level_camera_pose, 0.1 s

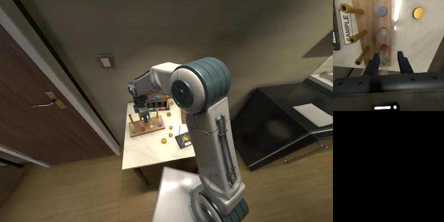R -132 535 424, 1 100 -1, 36 -1 -93, 39. Base. Head 13 48. Camera 693, 0 74 67, 100 0 0
R467634356501600499536499407039 B500500500 E500500

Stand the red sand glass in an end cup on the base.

R460638358500600499537499407039
